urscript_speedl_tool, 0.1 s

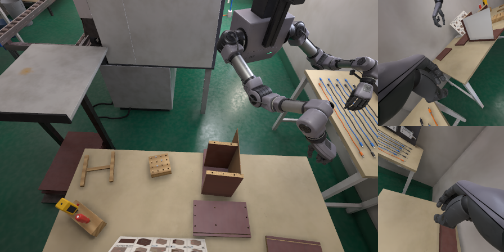R 559 706 389, 3 100 -4, 92 -4 -40, 18, tips 15 31 124, 22 63 125, 5 63 125, -11 40 66, -27 37 60. L 933 763 757, -13 98 -14, 45 19 87, 19, tips 15 -30 124, 22 -64 126, 5 -64 125, -12 -65 122, -32 -65 109. Base. Camera 1855, 3 79 61, 100 -3 0

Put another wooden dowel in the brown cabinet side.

speedl(in_tool([-0.169, -0.152, 0.011, 0.01, -0.06, 0.66]), a=5) # right
rq_move(207) # right
set_thumb([0.000, 0.000, 0.000]) # right
set_index([0.000, 0.000, 0.000]) # right
set_middle([0.000, 0.000, 0.000]) # right
set_ring([0.000, 0.000, 0.000]) # right
set_little([0.000, 0.000, 0.000]) # right
speedl(in_tool([0.000, 0.000, 0.000, 0.00, 0.00, 0.00]), a=5) # left
rq_move(204) # left
set_thumb([0.000, 0.000, 0.000]) # left
set_index([0.000, 0.000, 0.000]) # left
set_middle([0.000, 0.000, 0.000]) # left
set_ring([0.000, 0.000, 0.000]) # left
set_little([0.000, 0.000, 0.000]) # left
set_base([0.000, 0.000, 0.00])
